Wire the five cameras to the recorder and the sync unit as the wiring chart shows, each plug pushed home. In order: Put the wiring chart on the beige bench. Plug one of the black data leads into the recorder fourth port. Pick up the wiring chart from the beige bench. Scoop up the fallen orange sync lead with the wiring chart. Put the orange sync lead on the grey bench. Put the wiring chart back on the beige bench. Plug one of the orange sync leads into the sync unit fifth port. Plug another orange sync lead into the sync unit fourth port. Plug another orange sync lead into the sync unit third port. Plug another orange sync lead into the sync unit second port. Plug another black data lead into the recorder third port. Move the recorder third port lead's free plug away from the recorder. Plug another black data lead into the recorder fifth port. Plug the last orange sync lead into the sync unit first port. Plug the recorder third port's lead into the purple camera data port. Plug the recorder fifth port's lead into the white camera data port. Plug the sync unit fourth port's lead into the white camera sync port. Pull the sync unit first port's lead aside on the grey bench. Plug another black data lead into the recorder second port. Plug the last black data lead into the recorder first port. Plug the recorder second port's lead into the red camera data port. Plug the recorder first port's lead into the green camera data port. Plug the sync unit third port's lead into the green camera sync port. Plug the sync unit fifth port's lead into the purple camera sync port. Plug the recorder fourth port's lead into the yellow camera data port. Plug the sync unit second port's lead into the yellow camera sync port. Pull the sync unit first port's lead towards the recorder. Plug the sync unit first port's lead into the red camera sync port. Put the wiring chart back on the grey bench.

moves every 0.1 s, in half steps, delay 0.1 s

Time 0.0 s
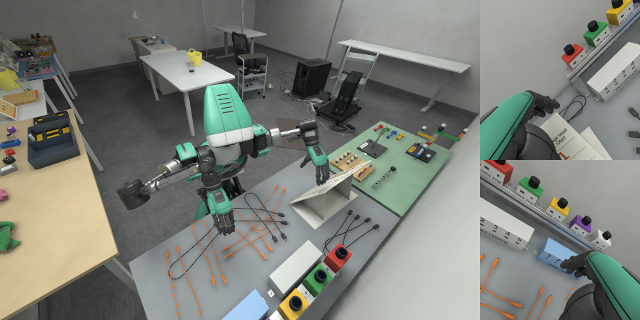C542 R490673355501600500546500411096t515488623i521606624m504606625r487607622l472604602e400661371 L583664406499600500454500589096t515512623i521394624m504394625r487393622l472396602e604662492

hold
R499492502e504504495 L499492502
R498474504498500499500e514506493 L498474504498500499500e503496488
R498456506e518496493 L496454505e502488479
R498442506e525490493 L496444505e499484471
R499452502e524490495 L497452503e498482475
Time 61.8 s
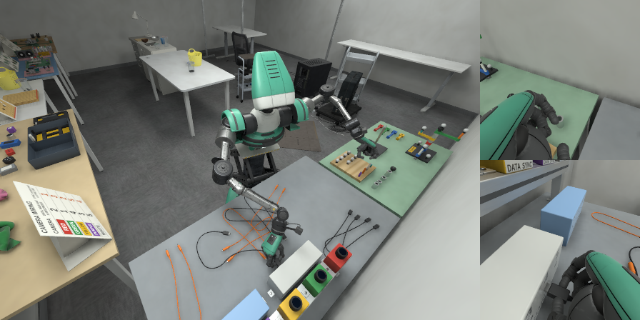C542 R546734335528589463421500439006t518532606i520560608m506545563r490543556l478542551e483673414 L686691461497587450400500506017t517475606i517430608m506456574r490460566l479461560e649643571

Ri496484489
hold
R507498499
R506500496
R507500494
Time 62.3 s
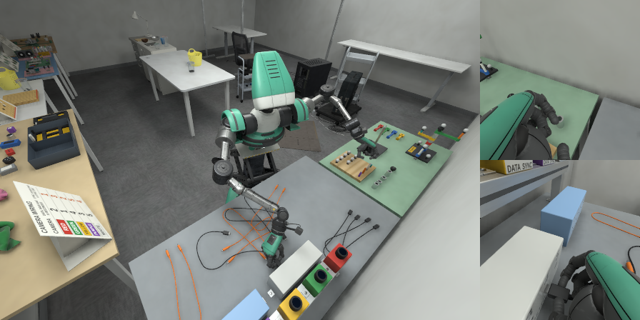C542 R546734335528589463421500439005t517532606i520561608m506545563r490543556l478542551e484673414 L686691461497587450400500506017t517475606i517430608m506456574r490460566l479461560e649643571

hold
hold
hold
Rt505518490i503480487
R505498493t505520489i503479485
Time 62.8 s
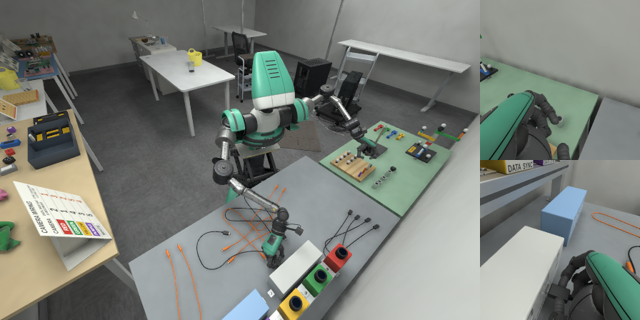C542 R546734335528589463421500439006t517532606i520561608m506545563r490543556l478542551e484673414 L686690461497586450400500506017t517475606i517430608m506456574r490460566l479461560e649643571

R507498492
R508498490
R509496488
R512496487
R512496487
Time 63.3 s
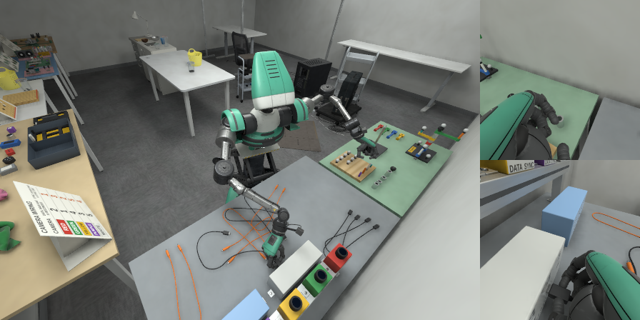C542 R547734334528589463421500439006t517532607i518560608m506545563r490543556l478542551e485673414 L686690461497586450400500506017t517475606i517430608m506456574r490460566l479461560e649643571

R514496486
R513498488
R513496488
R513496488
R513496488t503521488i504480487
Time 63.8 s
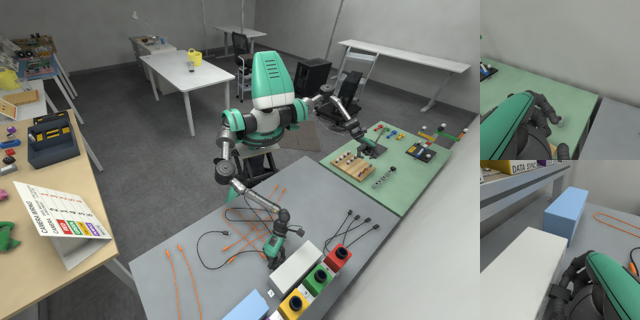C542 R548734333528589463421500439006t517532607i518560608m506545563r490543556l478542551e487674414 L685690461497586450400500506017t517475606i517430608m506456574r490460566l479461560e649643571

R513496488
R513496488
hold
hold
R512498492496498505500t504516492i503484490
R511496494492498510500t501506497i501494497e518492499
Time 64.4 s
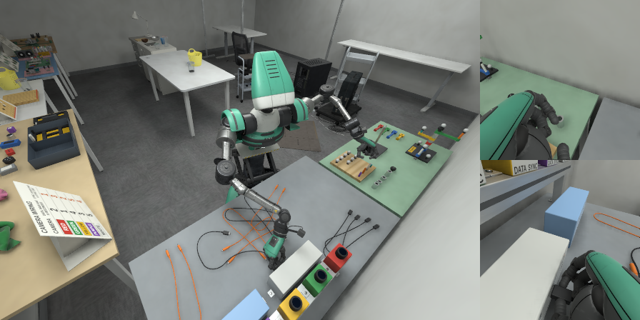C542 R548734333528589463421500439006t514532606i518561608m506545563r490543556l478542551e487674414 L686690461497586450400500506017t517475606i517430608m506456574r490460566l479461560e649643571

R510496497488498513500t500499500i499500500
R506496500488498513500t500498500i499501500
R500496504t501497501i500501500
R499492508498500506500t500497501i500502499
R493478512t500495501i499505499m500499502r500499501l500499501
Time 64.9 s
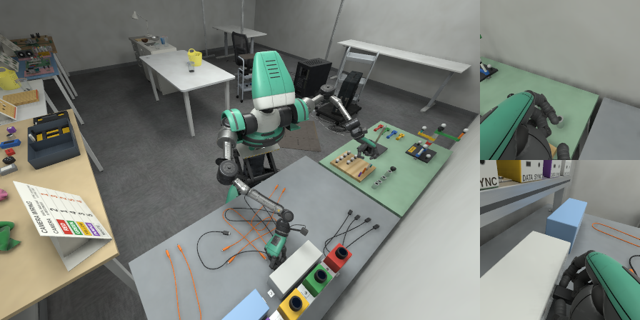C542 R549734332521588457422489439009t514531606i518563609m506545563r490543556l478542551e489673414 L686691461497587450400500506017t517475606i517430608m506456574r490460566l479461560e649643571

R489464517t502496500m500499505r500500503
R483448521i500504499m500500506r500499505l500499504
R478436528501500498500t502499499i500501499m500500506r500497505l501497505
R470422537504500495500i500499500m500500506r500498506l501498506e439460501
R462410545507500494500t501500500m500499505r500500503l501499504e431454505
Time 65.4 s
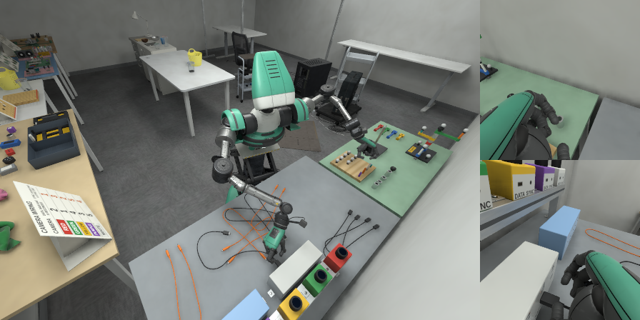C542 R545724337520588457422488439016t516526607i517569607m506545569r490542560l478540554e482669414 L686691461497587450400500506017t517475606i517430608m506456574r490460566l479461560e649643571

R458408552507500492500r500501503l500501503e426458512
R455416558508500490500r500500502l500500502e426468518
R453434559508502490500m500500501e428476523
R456456556509502493500e437484522
R471478536507500494500
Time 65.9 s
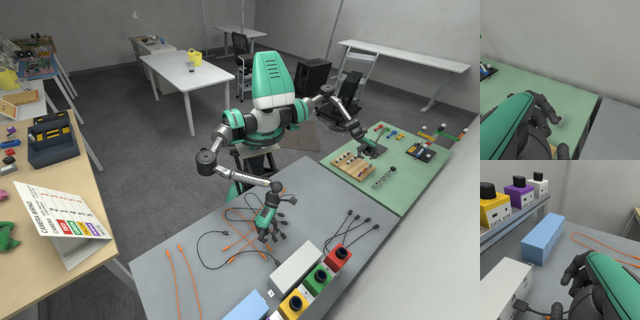C542 R535703350527588461421497439015t517526607i517568608m506544574r490541565l478539559e464660417 L686691461497586450400500506017t517475606i517430608m506456574r490460566l479461560e649643571

hold
hold
hold
hold
R477480508
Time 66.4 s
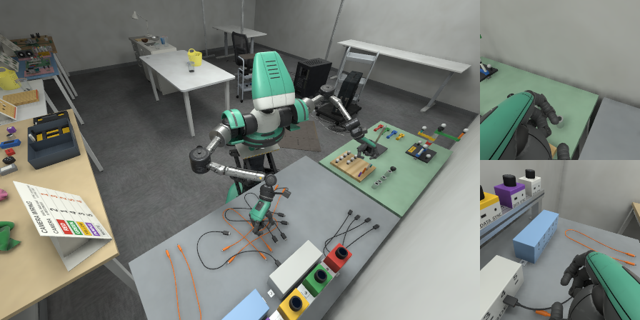C542 R532701355529589463421500439014t517526607i517568608m506544574r490541565l478539559e459659419 L686691461497587450400500506017t517475606i517430608m506456574r490460566l479461560e649643571

R454462514500498500500
R432444520498496499500
R422442523500494500500
R415438524500492500500
R415442524500492500500
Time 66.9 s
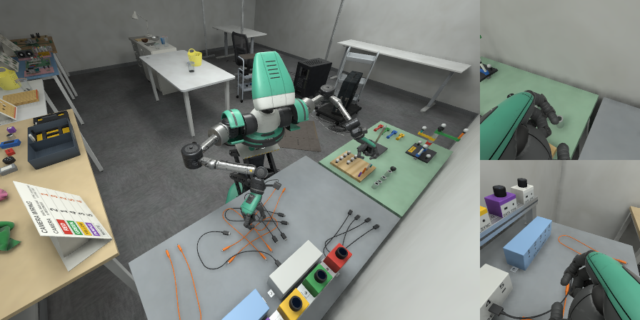C542 R520691358530588463423500437014t517526607i517568608m506544574r490541565l478539559e448656425 L686691461497587450400500506017t517475606i517430608m506456574r490460566l479461560e649643571

R412444525498494499500
R412444525499494497500
R410446526501494498500
R410448526501494498500
R408448526500494500500
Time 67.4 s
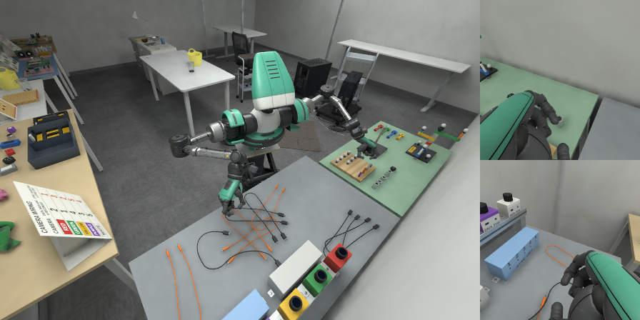C542 R498677365533587465427500432014t517526607i517568608m506544574r490541565l478539559e430655443 L686691461497587450400500506017t517475606i517430608m506456574r490460566l479461560e649643571

R410450526498492499500
R410454525498492499500
R415458524
R425464522500496500500
R439472517e486514542
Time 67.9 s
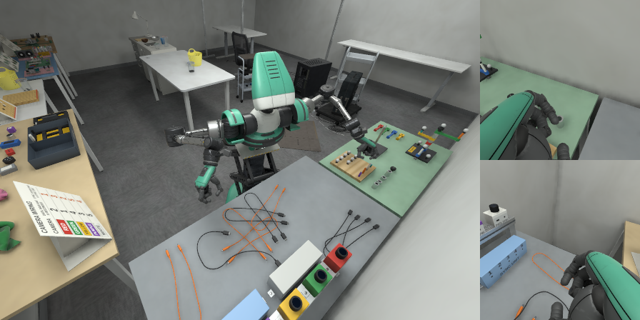C542 R476665371535587465431500428014t517526607i517568608m506544574r490541565l478539559e420656462 L686691461497586450400500506017t517475606i517430608m506456574r490460566l479461560e649643571

R464486509
R488494504
hold
hold
hold
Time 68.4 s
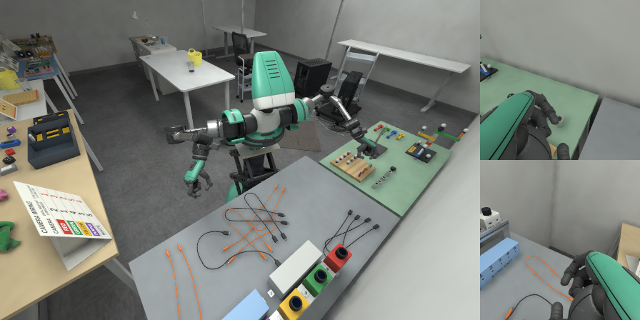C542 R468661374536587466432500427014t517526607i517568608m506544574r490541565l478539559e418658468 L686691461497587450400500506017t517475606i517430608m506456574r490460566l479461560e649643571

E494500
E475500
E445501
E411502
E379503
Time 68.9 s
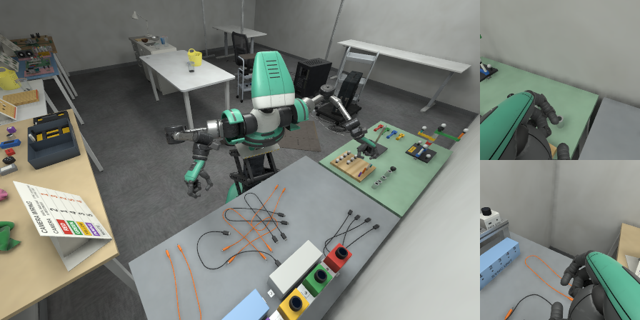C542 R468661374536587466431500427014t517526607i517568608m506544574r490541565l478539559e418658468 L686691461497587450400500506017t517475606i517430608m506456574r490460566l479461560e649643571

E355504
E339504
E335504
E340504
E357504
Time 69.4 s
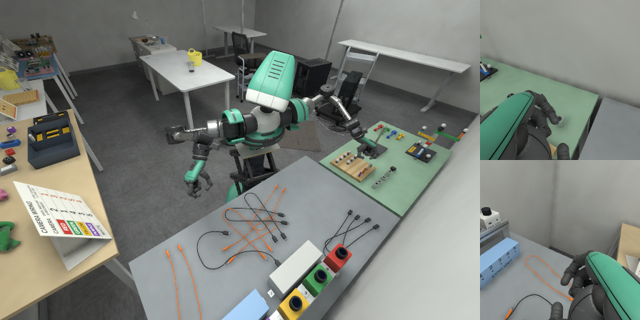C542 R468661374536587466431500427014t517526607i517568608m506544574r490541565l478539559e418658468 L686691461497587450400500506017t517475606i517430608m506456574r490460566l479461560e649643571

E382503
E415502
E450501
hold
hold
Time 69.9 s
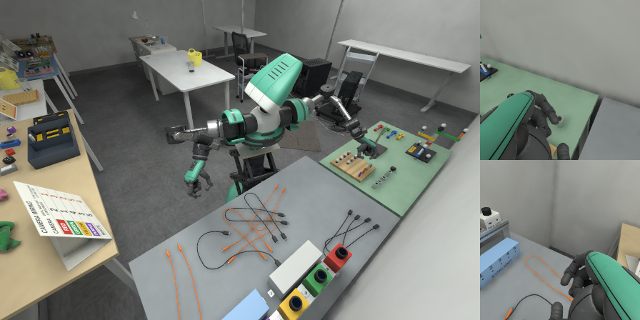C542 R468661374536587466431500427014t517526607i517568608m506544574r490541565l478539559e419658468 L686691461497587450400500506017t517475606i517430608m506456574r490460566l479461560e649643571

hold
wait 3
E503500
E518500
E545499
E579498
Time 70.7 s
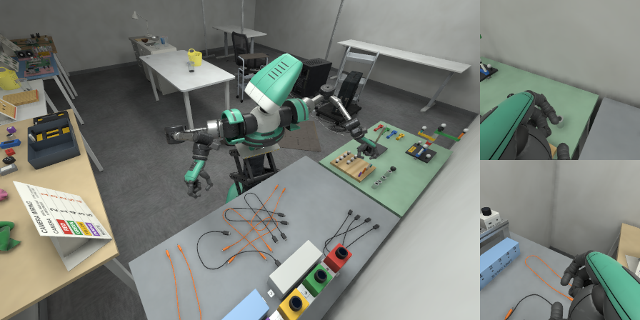C542 R468661374536587466431500427014t517526607i517568608m506544574r490541565l478539559e418658468 L686691461497587450400500506017t517475606i517430608m506456574r490460566l479461560e649643571

E612497
E639496
E657496
E665496
E662496
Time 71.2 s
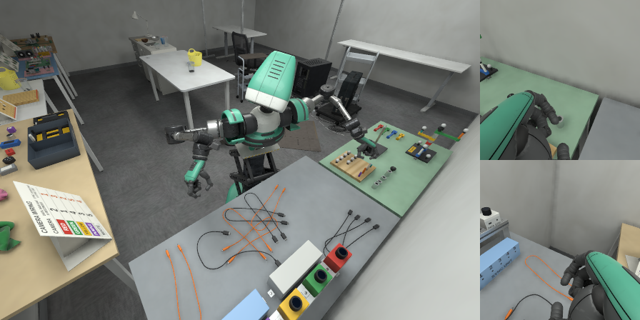C542 R468661374536587466431500427014t517526607i517568608m506544574r490541565l478539559e418658468 L686691461497587450400500506017t517475606i517430608m506456574r490460566l479461560e649643571

E649496
E627497
E596498
E560499
hold
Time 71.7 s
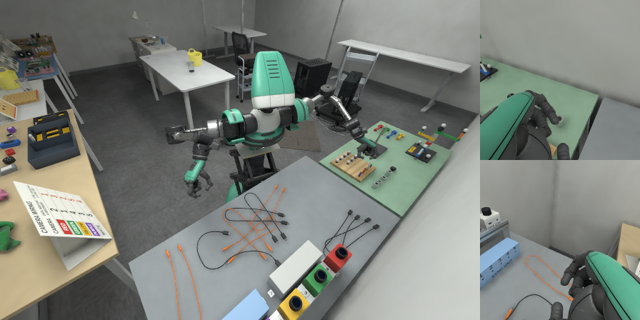C542 R468661374536587466431500427014t517526607i517568608m506544574r490541565l478539559e418658468 L686691461497587450400500506017t517475606i517430608m506456574r490460566l479461560e649643571

hold
hold
hold
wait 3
Lt501502503i500497505m500500503
Lt501510512i500487514m499499518r500504509l500500502
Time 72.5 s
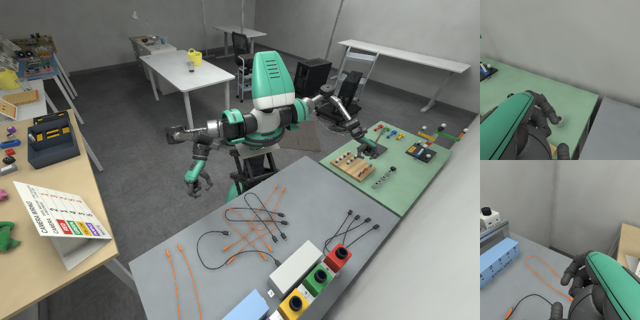C542 R468661374536587466431500427014t517526607i517568608m506544574r490541565l478539559e418658468 L686691461497587450400500506017t517475606i517430608m506456574r490460566l479461560e649643571

Lt502523517i501473517m498480540r499495534l501501522
Lt498530514i503470511m498446546r496459554l498480545
Lt498526505i504481503m499446531r498434544l491446543
Lt498514500m500461511r498440521l491440523
Lt499507498i502497499m500481500r499473502l494455499
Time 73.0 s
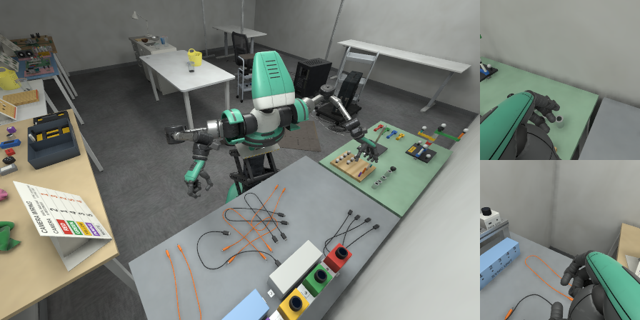C542 R468661374536587466431500427014t517526607i517568608m506544574r490541565l478539559e418658468 L686691461497587450400500506091t516508624i520397625m504407625r488414623l474428610e649643571

Lt499503499m500490500r500489498l501482494
Lr500495499l501491495
B500499499
B500495498
B500491495
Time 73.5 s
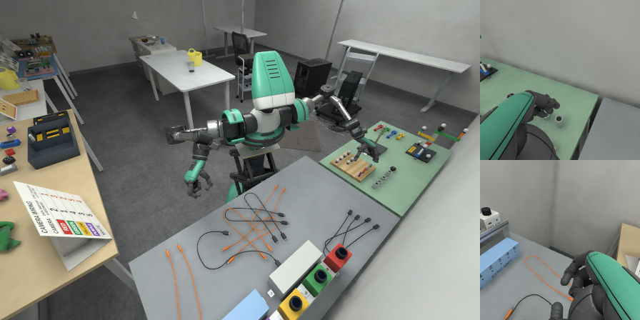C542 R468661374536587466431499427014t517526607i517568608m506544574r490541565l478539559e418658468 L686691461497587450400500506096t515512623i521395624m504394625r487393622l472398604e649643571

B500486493
R494502498 B500482490
B499477488
B499473486
B499469484
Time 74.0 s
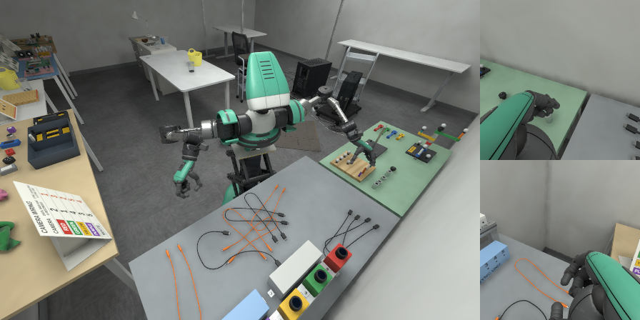C542 R455661373534587465429499430014t517526607i517568608m506544574r490541565l478539559e410658468 L676691453495587450400500509096t515512623i521395624m504394625r487393622l472398604e643643565

B500465482
B499461479
B499457478
B499454476
B499451474
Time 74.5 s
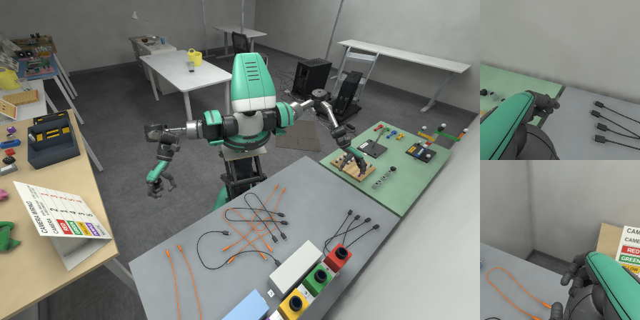C542 R428661372532587462424499435014t517526607i517568608m506544574r490541565l478539559e390658471 L653691437492587451401500516096t515512623i521395624m504394625r487393622l472398604e629643552

B498448472
B498444471
B498442470
B498440468
B497438467
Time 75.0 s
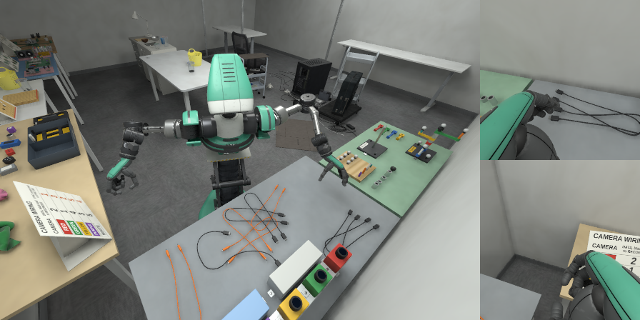C542 R388662375528587459418500442014t517526607i517568608m506544574r490541565l478539559e361658476 L619691417487587452403500526096t515512623i521395624m504394625r487393622l472398604e607643534

B498435466
B498434466
B498433465
B497432464
B497431464
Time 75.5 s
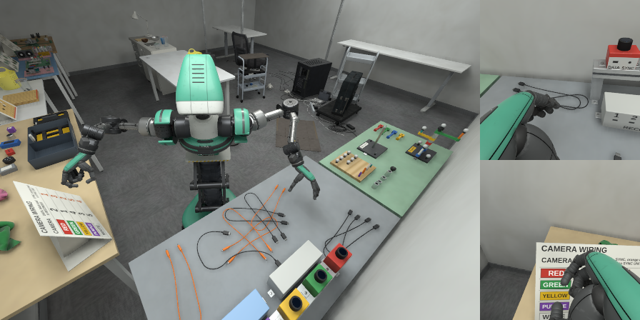C542 R340662383523587456412500453014t517526607i517568608m506544574r490541565l478539559e327658487 L575691398482587453407500537096t515512623i521395624m504394625r487393622l472398604e578643516

B497431464
B497431464
B497431463
B497432464
B497433464
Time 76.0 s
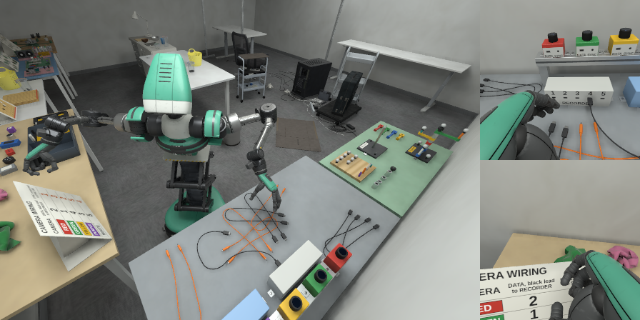C542 R292662399517587454407500464014t517526607i517568608m506544574r490541565l478539559e291658503 L526691383476587456413500549096t515512623i521395624m504394625r487393622l472398603e544643500

B498434465
B498435466
B498437467
B497438468
B498440469
